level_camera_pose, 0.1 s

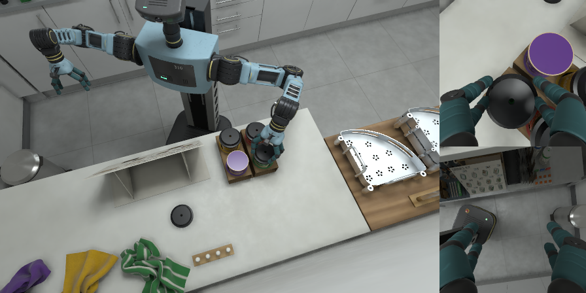R -646 904 694, 5 96 -27, -99 1 -14, 103, tips 19 -60 131, 19 60 132, -19 60 131, -19 -60 131. L 160 950 398, -26 88 -39, -83 1 56, 59, tips 19 38 131, 19 -38 131, -19 -44 131, -19 42 131. Base. Camera 1087, -1 91 41, 100 2 0
R338726424505596473401501486103t500500500i500500500m500500500r500500500 L540737350474588461417501556059t500500500i500500500m500500500r500500500 B500500500

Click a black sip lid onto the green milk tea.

R339726423505596473401501486104 L540738350474588461417500556060m500546488r500456488
